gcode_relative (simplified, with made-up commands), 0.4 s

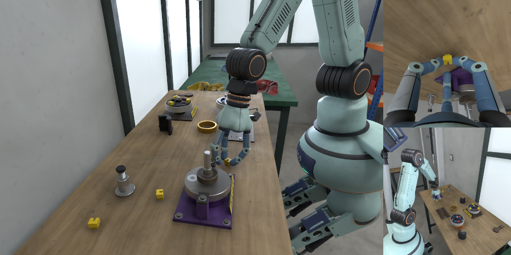R 359 219 27, 17 15 -97, -15 98 12, 26, tips 0 -17 147, 17 10 148, -23 13 147. Base. Camera 432 759 388, 3 -90 -44, -100 -2 -3

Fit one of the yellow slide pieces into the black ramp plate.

G91 G1 X0.0 Y0.0 Z0.0 A0.0 B0.0 C0.0 S9.2
M100 (thumb) 0.0 3.3 -2.6
M100 (index) -4.4 -2.8 -2.3
